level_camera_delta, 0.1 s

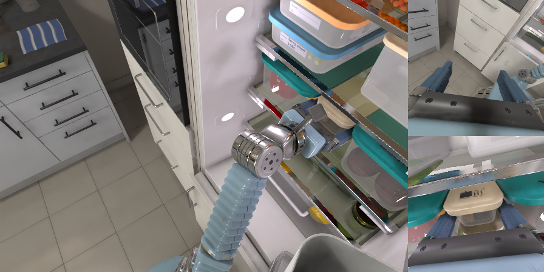R 272 478 361, 84 20 51, 52 0 -86, 85. L -673 751 94, 50 43 75, 87 -17 -47, 94. Camera 938, -2 83 55, 100 3 0

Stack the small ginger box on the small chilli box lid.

R475499484 L500500500
